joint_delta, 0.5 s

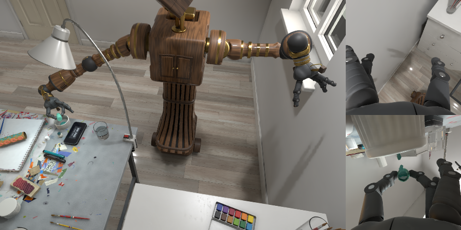R joints 8 62 29 -33 97 -14, 448 -663 100, 70 71 -13, -70 71 13, 21, tips 0 -20 145, 23 78 145, 0 18 146, -23 78 145. L joints 38 94 108 -110 104 -54, 448 624 484, 45 46 -77, 55 -82 -17, 126, tips 0 76 145, 23 -102 129, 0 -74 147, -23 -102 129. Torso joints 658. Camera 1242 157 1179, -64 -10 -76, -16 99 1

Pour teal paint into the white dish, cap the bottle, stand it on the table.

R506505505473501507485t500516494i500501500m500477490r500501500 L501498500499501499500t500500500i500500499r500500499
